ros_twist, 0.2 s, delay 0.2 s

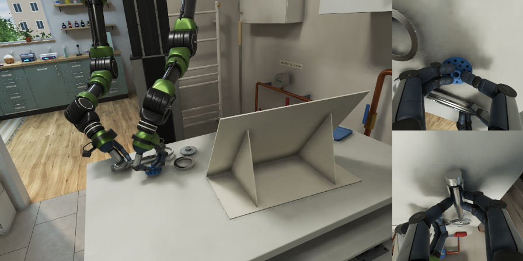R 541 -187 23, -6 47 -88, -99 -14 0, 15, tips 0 -17 145, 12 17 146, -12 14 145. L 611 -98 14, -2 4 -100, 52 -85 -5, 9, tips 0 13 129, 12 -13 131, -12 -13 131. Base. Camera 1327 -82 480, -89 18 -43, 23 97 -8

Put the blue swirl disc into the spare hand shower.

right_twist: {linear: {x: 0.000, y: 0.000, z: 0.000}, angular: {x: 0.00, y: 0.00, z: 0.00}}
right_gripper: {position: 0.001}
right_thumb: {thumb_x: 0.000, thumb_y: -0.014, thumb_z: 0.005}
right_index: {index_x: 0.000, index_y: 0.010, index_z: 0.000}
right_middle: {middle_x: 0.000, middle_y: 0.010, middle_z: 0.005}
left_twist: {linear: {x: -0.082, y: 0.048, z: 0.100}, angular: {x: 0.00, y: 0.00, z: 0.00}}
left_gripper: {position: 0.006}
left_thumb: {thumb_x: 0.000, thumb_y: 0.000, thumb_z: 0.000}
left_index: {index_x: 0.000, index_y: 0.000, index_z: 0.000}
left_middle: {middle_x: 0.000, middle_y: 0.000, middle_z: 0.000}
cmd_vel: {linear: {x: 0.000, y: 0.000}, angular: {z: 0.00}}
